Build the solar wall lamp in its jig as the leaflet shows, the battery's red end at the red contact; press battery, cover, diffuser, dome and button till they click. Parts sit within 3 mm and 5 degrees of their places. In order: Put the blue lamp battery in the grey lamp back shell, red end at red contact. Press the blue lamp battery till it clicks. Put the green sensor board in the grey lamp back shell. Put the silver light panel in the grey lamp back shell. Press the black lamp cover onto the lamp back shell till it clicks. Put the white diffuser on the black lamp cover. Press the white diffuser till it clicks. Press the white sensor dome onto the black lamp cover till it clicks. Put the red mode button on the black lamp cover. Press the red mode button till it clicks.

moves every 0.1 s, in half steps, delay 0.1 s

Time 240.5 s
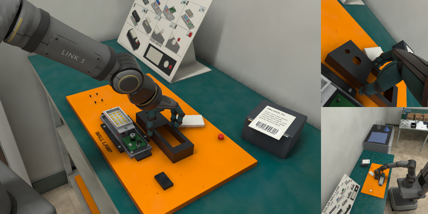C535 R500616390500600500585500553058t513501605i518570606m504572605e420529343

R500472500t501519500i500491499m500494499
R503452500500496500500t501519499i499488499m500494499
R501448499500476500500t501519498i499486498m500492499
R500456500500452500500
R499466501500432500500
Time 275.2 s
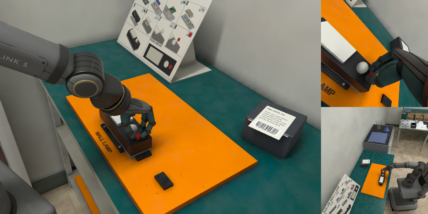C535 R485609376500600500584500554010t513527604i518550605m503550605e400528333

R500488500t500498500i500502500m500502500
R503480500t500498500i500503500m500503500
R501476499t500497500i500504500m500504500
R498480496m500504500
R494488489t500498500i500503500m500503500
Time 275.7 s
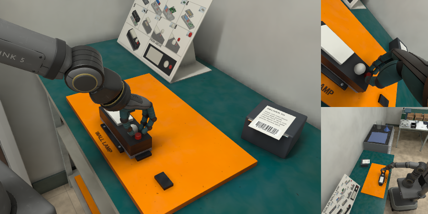C535 R485606376500600500584500554016t513525604i518553605m503554605e398528333

R489496485e479504500
R489502482t500499500
R491506486
R497510492
R500514497
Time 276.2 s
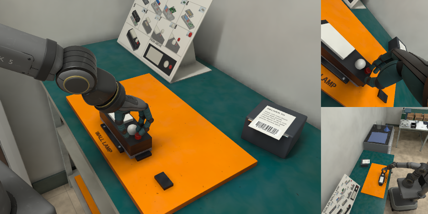C535 R482606373500600500584500554020t513523604i518556605m503556605e394528332

R501516499
R500516500
R500514500
R500516500
Ri500501501
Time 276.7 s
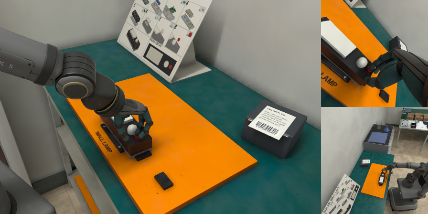C535 R482608373501600501584499554019t513523604i518555604m503556605e395528332

Ri500502501
R499506499
R499498499i500503501
R500490500
R501484501i500502501
R503484500
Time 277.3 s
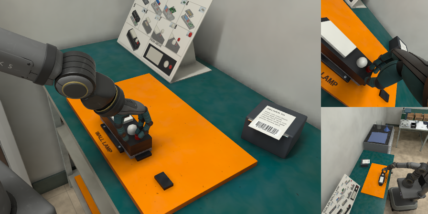C535 R482607373500600501584500554020t513523604i518557605m503556605e394528332

Ri500499500
hold
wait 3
R501502501
hold
hold
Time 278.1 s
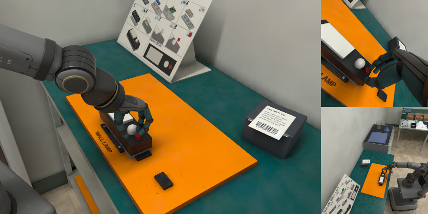C535 R482605373500600500584500554020t513523604i518556606m503556605e394528332

hold
R500476500t500497500i500502500m500503500
R500448500t500491500i500508500m500509500
R498416496t500486500i500513500m500514500
R497396492t500483500i500517500m500517500
R494386489t500481500i500518500m500518500
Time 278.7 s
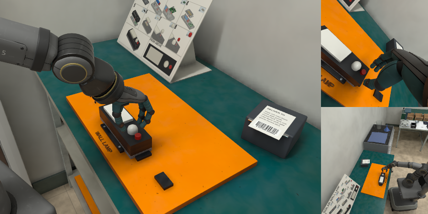C535 R482598372500600500584500554035t513516604i518563606m503563605e391529332

R492384488t500481500i500518499m500518500
R492396488t500484499m500515500
R492410488i500509498
R494432489
R495448493
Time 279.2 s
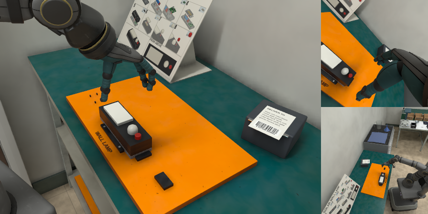C535 R480573370500600500584500554081t513490604i518588605m503589606e385531330

R498470496i500501500
hold
hold
hold
hold
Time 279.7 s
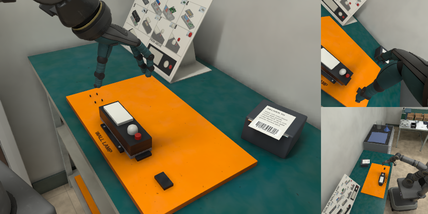C535 R479568369500600500584500554081t513490603i518590604m503589606e384531330

hold
hold
hold
hold
hold
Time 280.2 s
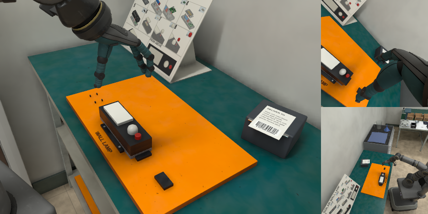C535 R479568369500600500584500554081t513490603i518589604m503589606e385531330

hold
hold
hold
hold
hold
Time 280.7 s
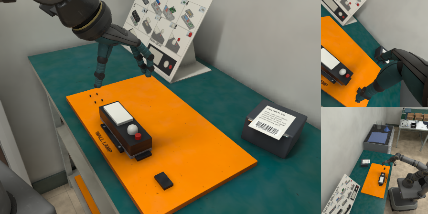C535 R479568369500600500584500554081t513490603i518589604m503589606e385531330

done
